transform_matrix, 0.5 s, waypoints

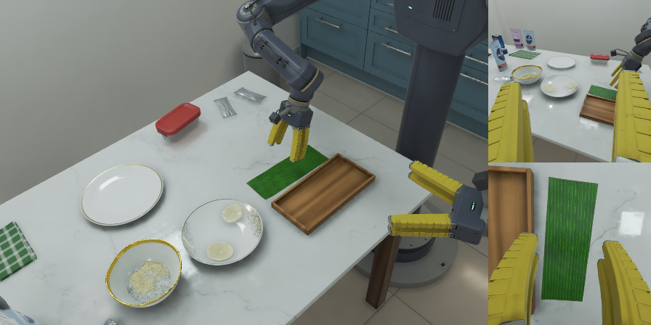R 567 -98 96, 35 0 -94, 1 -100 0, 80. L 646 354 332, 39 -92 -7, -91 -40 13, 110. Camera 1169 663 986, -37 -62 -69, -80 59 -10
right matrix: 0.938 0.015 0.346 0.567 0.015 -1.000 0.002 -0.098 0.346 0.004 -0.938 0.096; gripper: 0.080
left matrix: 0.146 -0.908 0.392 0.646 -0.013 -0.398 -0.917 0.354 0.989 0.129 -0.070 0.332; gripper: 0.110

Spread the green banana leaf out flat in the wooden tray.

right matrix: 0.951 0.015 0.308 0.566 0.014 -1.000 0.005 -0.098 0.308 0.000 -0.951 0.013
